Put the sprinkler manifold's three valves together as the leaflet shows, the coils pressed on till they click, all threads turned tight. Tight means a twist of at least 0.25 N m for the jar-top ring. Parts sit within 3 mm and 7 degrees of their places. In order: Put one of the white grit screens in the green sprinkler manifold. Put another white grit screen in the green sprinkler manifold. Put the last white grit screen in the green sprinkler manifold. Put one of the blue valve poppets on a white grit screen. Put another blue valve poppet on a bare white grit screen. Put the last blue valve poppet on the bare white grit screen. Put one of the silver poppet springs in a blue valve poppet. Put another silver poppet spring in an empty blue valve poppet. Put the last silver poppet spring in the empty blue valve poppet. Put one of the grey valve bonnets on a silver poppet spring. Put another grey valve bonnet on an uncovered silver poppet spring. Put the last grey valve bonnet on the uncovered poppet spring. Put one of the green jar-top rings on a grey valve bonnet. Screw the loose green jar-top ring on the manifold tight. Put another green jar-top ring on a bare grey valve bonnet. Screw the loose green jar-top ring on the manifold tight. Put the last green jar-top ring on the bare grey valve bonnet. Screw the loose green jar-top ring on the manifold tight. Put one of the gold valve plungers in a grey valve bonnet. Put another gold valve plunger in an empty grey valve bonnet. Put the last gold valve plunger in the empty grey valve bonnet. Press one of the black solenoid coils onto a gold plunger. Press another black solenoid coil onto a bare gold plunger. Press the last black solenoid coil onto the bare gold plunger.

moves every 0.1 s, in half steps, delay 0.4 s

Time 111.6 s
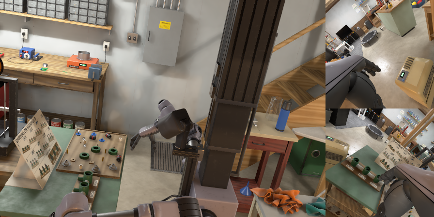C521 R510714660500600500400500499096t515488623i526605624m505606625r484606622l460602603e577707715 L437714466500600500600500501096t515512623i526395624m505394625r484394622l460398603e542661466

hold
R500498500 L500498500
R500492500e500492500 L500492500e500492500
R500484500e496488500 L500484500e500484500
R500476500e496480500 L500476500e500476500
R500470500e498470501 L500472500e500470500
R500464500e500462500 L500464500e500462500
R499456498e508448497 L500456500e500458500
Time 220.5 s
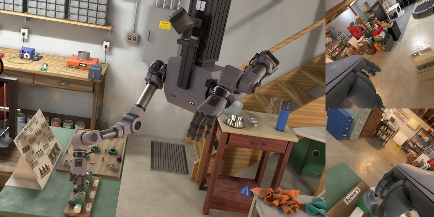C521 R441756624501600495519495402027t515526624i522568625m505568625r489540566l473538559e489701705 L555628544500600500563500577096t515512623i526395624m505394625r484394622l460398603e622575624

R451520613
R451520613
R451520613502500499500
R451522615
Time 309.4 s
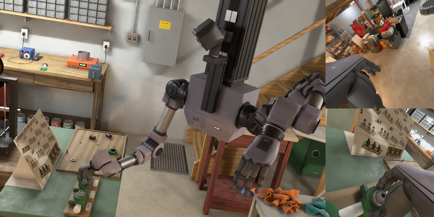C521 R442766645499600500434500575052t513512624i523580626m505579626r488543556l472540551e522719678 L580628470500600500563500578096t515512623i526395624m505394625r484394622l460398603e647575550

Rt502493500i501509500m500508500r500499505l501498505
Rt502496500i500505500m500505500r500499505l501498506
R501494502t502499500r500499505l500498505
R508472512r500499505l500499504
R517452530r500498504
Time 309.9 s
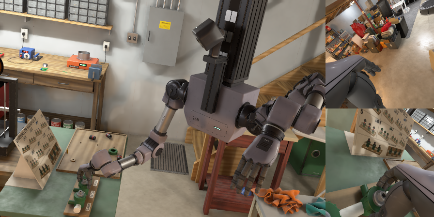C521 R442766644499600500434500575063t513508624i524585626m505585625r488542557l472540552e522719678 L580628470500600500563500578096t515512623i526395624m505394625r484394622l460398603e647575550

R537452564
R555464593
R568478609r500500501l500500501
R568488609
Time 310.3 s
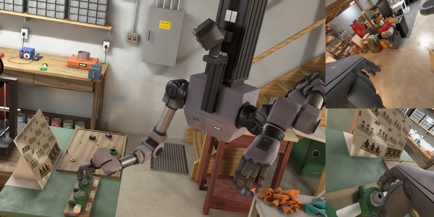C521 R443764645499600500434500575068t515505624i524589626m505589625r489541563l473537558e522719679 L580628470500600500563500578096t515512623i526395624m505394625r484394622l460398603e647575550

R568500613501502497500
R570510615
R565518608
R561522598
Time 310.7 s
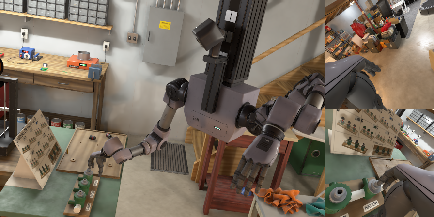C521 R454755664499600500434500575068t515505624i524589626m505589625r489540566l473537559e528718699 L580628470500600500563500578096t515512623i526395624m505394625r484394622l460398603e647575550

R546522575
R533520555
R516512525
R505502508
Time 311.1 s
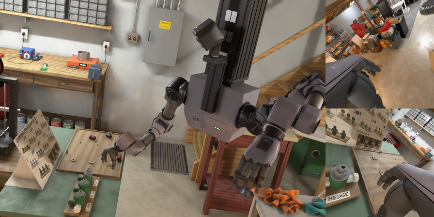C521 R468758687500600500435500576068t515505624i524589626m505589625r489540566l473537560e535705729 L580628470500600500563500578096t515512623i526395624m505394625r484394622l460398603e647575550

hold
hold
B499499500
B495495500
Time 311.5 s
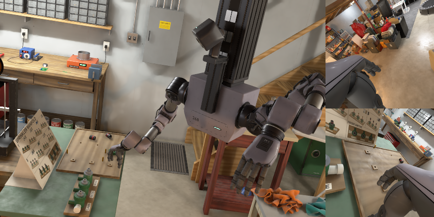C521 R474761696500600500435500576068t515505624i524589626m505589625r489540566l473537560e538695742 L580628470500600500563500578096t515512623i526395624m505394625r484394622l460398603e647575550

B487486500
B478476500
B469467500
B463461500
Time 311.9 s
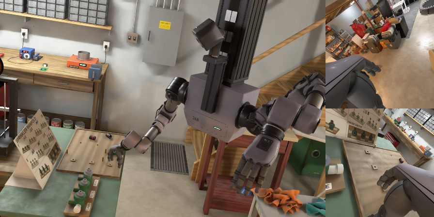C521 R474761697500600500435500576068t515505624i524589626m505589625r489540566l473537560e538695742 L580627470500600500563500578096t515512623i526395624m505394625r484394622l460398603e647575551

B458455500
B455452499
R498500501 B453451499
B454452500
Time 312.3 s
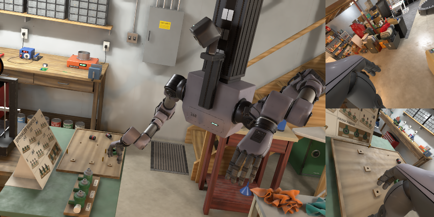C521 R472761711500600500435500576068t515505624i524589626m505589625r489540566l473537560e537695754 L578627484500600500563500578096t515512623i526395624m505394625r484394622l460398603e646575562

B457454500
B462459500
B469467500
B476474500
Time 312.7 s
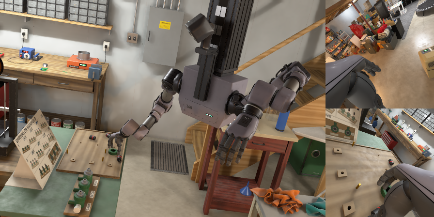C521 R469761738500600500435500576068t515505624i524589626m505589625r489540566l473537560e533695780 L574628511500600500563500578096t515512623i526395624m505394625r484394622l460398603e642575588

B484484499
hold
hold
hold
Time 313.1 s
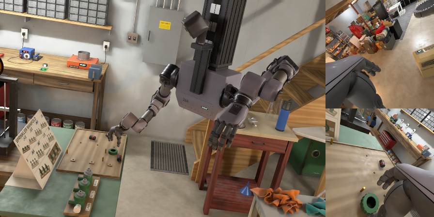C521 R465761760500600500435500576068t515505624i524589626m505589625r489540566l473537560e530695803 L572628533500600500563500578096t515512623i526395624m505394625r484394622l460398603e639575612

R500500500
hold
hold
R500514500500490500500
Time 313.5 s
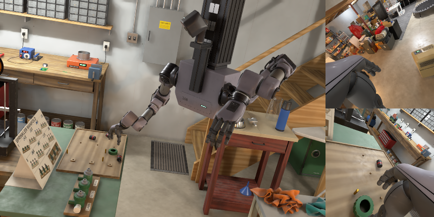C521 R465761763500600500435500576068t515505624i524589626m505589625r489540566l473537560e530695809 L571627537500600500563500577096t515512623i526395624m505394625r484394622l460398603e638575617

R500530500500476500500
R500544500500462500500
R498546501500456500500
R498540501500462500500
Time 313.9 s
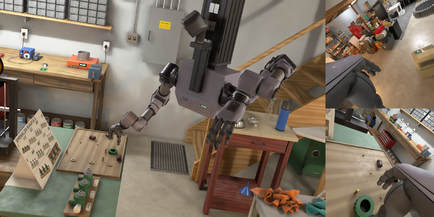C521 R465761763500600500435500576068t515505624i524589626m505589625r489540566l473537560e530695809 L571628537500600500563500577096t515512623i526395624m505394625r484394622l460398603e638575617

R500532500498474501500
R500518500498486501500
hold
hold
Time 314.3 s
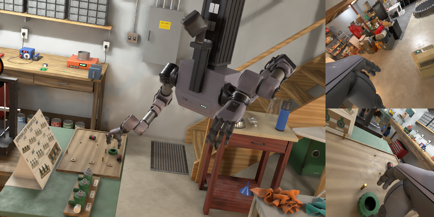C521 R465770764501600500417500556068t515505624i524589626m505589625r489540566l473537560e534694809 L571628537500600500563500577096t515512623i526395624m505394625r484394622l460398603e638575617

hold
R500512500
R501522497
R501528497
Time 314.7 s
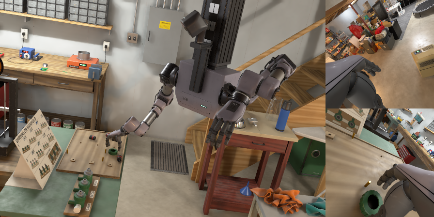C521 R465773764500600500413500549068t515505624i524589626m505589625r489540566l473537560e536694810 L571628537500600500563500577096t515512623i526395624m505394625r484394622l460398603e638575617

R499524498t500501500m500498500
R498518501t500505500i500496500m500495500
R501512502t500508500i499493500m500492500
Rt500511500i499490500m500490500
Rt500510500i499489500m500495500
